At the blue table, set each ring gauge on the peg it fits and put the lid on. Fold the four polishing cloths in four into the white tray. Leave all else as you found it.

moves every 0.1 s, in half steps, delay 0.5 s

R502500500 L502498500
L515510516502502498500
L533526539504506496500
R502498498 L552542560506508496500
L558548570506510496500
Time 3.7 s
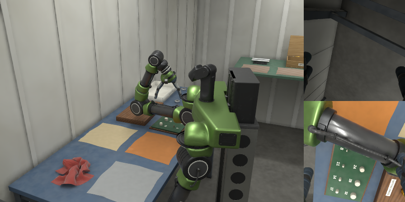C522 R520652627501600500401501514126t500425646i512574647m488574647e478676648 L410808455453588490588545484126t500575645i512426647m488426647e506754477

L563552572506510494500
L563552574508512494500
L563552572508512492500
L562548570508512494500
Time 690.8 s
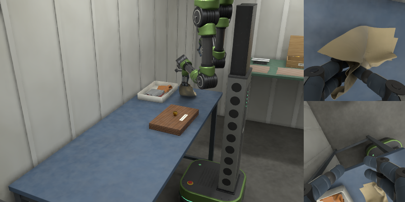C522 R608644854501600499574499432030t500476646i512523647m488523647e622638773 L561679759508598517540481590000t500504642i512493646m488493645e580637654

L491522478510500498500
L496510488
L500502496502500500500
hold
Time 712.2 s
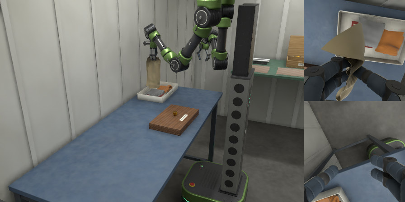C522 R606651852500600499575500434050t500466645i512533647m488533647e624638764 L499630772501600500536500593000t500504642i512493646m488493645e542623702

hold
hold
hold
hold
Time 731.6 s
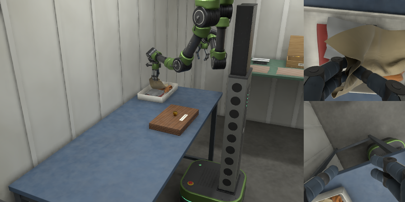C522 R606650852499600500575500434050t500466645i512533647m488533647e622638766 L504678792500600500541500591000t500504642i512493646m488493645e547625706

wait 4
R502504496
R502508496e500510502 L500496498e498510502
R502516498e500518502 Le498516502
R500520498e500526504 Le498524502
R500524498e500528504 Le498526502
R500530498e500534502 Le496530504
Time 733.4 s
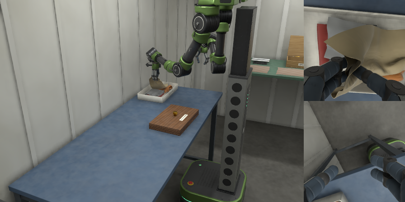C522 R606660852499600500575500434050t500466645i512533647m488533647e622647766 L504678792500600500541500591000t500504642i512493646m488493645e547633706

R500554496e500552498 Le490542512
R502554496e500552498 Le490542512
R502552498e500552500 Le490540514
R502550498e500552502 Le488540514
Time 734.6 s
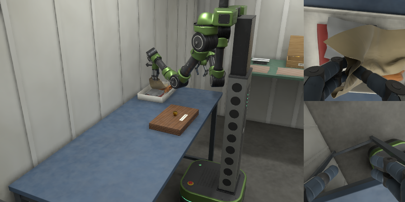C522 R606687852499600500575500434050t500466645i512533647m488533647e622674766 L504677792500600500541500591000t500504642i512493646m488493645e543656711

Re500512500
R500506498
hold
R500500498
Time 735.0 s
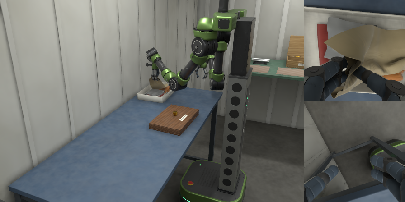C522 R606693852499600500575500434050t500466645i512533647m488533647e622681766 L504677792500600500541500591000t500504642i512493646m488493645e542661713

hold
hold
hold
L508492512494500502500
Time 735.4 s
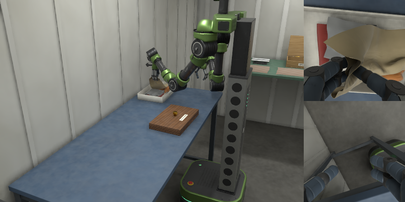C522 R606695852499600500575500434050t500466645i512533647m488533647e622683766 L504678792500600500541500591000t500504642i512493646m488493645e541663714

L515486527490500504500
L521482539486500506500
L524484543484500509500
L524490543482500509500
L524496543482500509500
L524502543482500509500
L524506545484500509500
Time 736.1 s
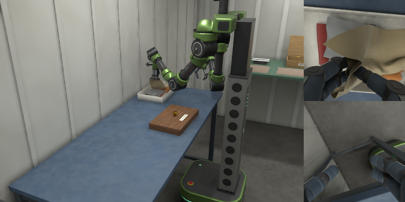C522 R606695852499600500575500434050t500466645i512533647m488533647e622683766 L505677794499600497541503591000t500504642i512493646m488493645e541661716

L524508543484500509500
L524510543484500509500
L521514537484500507500
L517516535488500506500
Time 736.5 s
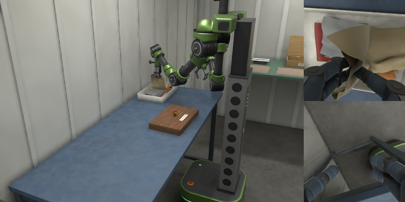C522 R606695852499600500575500434050t500466645i512533647m488533647e622683766 L509675801494599487541514590000t500504642i512493646m488493645e543655725

L517520531490500504500
L515520529492500504500
L515522525492500504500
L515522525492500506500
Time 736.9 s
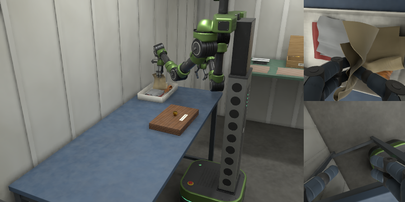C522 R606695852499600500575500434050t500466645i512533647m488533647e622683766 L512677809490597476540526588000t500504642i512493646m488493645e545648733

L515524525492500506500
L515522525492500504500
L511514518
hold
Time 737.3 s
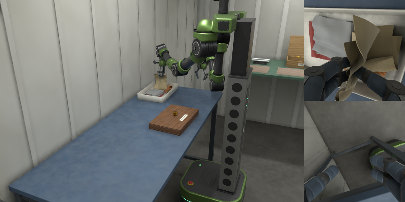C522 R606695852499600500575500434050t500466645i512533647m488533647e622683766 L515680815487594469539534586000t500504642i512493646m488493645e547642739

hold
hold
hold
hold
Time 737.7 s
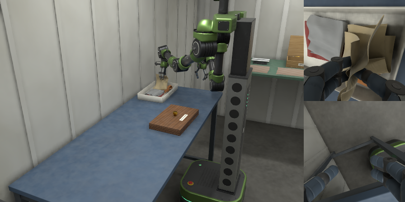C522 R606695852499600500575500434050t500466645i512533647m488533647e622683766 L518684820484592464537539584000t500504642i512493646m488493645e549635744

hold
hold
hold
hold
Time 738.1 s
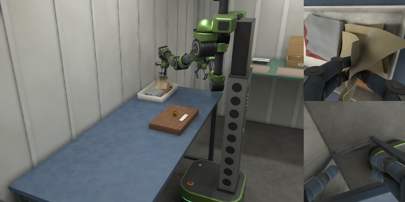C522 R606695852499600500575500434050t500466645i512533647m488533647e623683766 L518685821484592463537540584000t500504642i512493646m488493645e549633745

L500506496498500502500
L500514496
L500518496
L502520496498500500500
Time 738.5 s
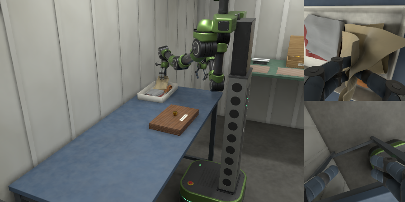C522 R606695852499600500575500434050t500466645i512533647m488533647e622683766 L518685822484592463537540584000t500504642i512493646m488493645e549633745

L500520496
L500520496498500502500
L500518496498502502500
L500518496
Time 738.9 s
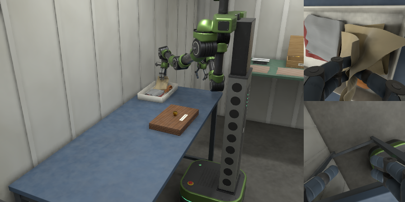C522 R606695852499600500575500434050t500466645i512533647m488533647e622683766 L518686821483591463537541583000t500504642i512493646m488493645e549632746

L502512496
hold
hold
hold
